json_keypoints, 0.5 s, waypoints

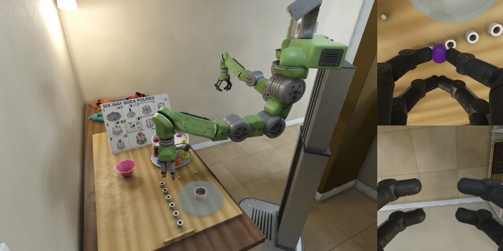R 495 -479 194, 0 0 -100, 75 66 0, 34, tips 19 -25 130, 18 25 130, -18 24 130, -18 -25 130. L 475 532 143, 0 1 -100, -44 90 0, 10, tips 18 12 145, 18 -15 145, -18 -6 145, -18 3 145. Base. Camera 139 1122 719, 34 -82 -46, -93 -38 -1
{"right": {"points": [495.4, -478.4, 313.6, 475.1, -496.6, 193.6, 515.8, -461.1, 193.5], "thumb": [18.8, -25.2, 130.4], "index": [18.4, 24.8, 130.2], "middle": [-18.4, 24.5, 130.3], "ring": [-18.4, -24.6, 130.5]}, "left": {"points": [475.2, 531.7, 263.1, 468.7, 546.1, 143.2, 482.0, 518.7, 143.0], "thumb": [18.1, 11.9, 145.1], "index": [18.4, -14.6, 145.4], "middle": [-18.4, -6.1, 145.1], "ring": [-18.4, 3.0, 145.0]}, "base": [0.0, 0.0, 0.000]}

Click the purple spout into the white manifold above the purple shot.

{"right": {"points": [494.6, -478.6, 313.7, 474.4, -496.7, 193.8, 515.3, -461.1, 193.7], "thumb": [18.8, -25.8, 130.4], "index": [18.4, 25.6, 130.6], "middle": [-18.4, 24.7, 130.4], "ring": [-18.4, -24.9, 130.6]}, "left": {"points": [524.1, 422.9, 298.5, 526.6, 432.5, 178.5, 521.0, 413.3, 178.5], "thumb": [18.2, -17.4, 127.1], "index": [18.4, 26.6, 118.4], "middle": [-18.4, 33.5, 113.4], "ring": [-18.4, -36.5, 112.2]}, "base": [0.2, 0.0, 0.000]}
